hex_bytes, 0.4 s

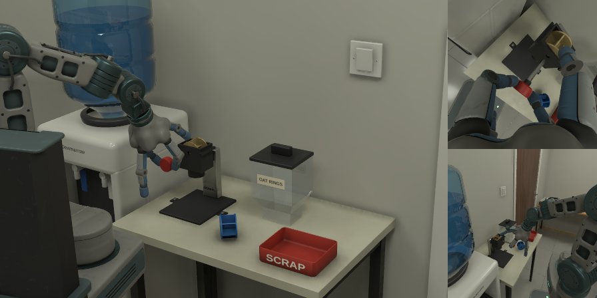R -171 703 1721, 27 88 39, 82 0 -58, 30, tips 0 -23 155, 98 0 156, 0 26 157, -101 0 154. Camera 1659, -1 36 93, 100 4 0

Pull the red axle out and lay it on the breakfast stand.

7D57FF7DD8097E7793E798007BB83980080080080085385F81B800804
